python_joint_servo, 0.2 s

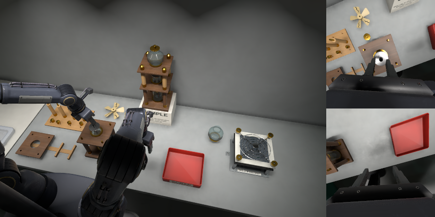R joints 15 3 14 124 -26 55 26, 328 -260 1051, 0 0 -100, -21 -98 0, 70. L joints -31 26 0 109 -25 47 21, 418 25 1063, 18 -9 -98, -45 -90 0, 30. Torso joints 586. Base. Camera -116 -468 1887, 63 15 -77, 21 -98 -2
right.servo_j([0.259, 0.052, 0.241, 2.169, -0.448, 0.962, 0.459])
right.gripper.move(0.070)
left.servo_j([-0.548, 0.459, 0.007, 1.895, -0.443, 0.813, 0.372])
left.gripper.move(0.030)
torso.move(0.586)
base.move(0.000, 0.000, 0.000)

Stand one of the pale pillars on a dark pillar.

right.servo_j([0.259, 0.054, 0.242, 2.167, -0.449, 0.962, 0.460])
left.servo_j([-0.492, 0.469, -0.006, 1.851, -0.418, 0.842, 0.329])
left.gripper.move(0.034)
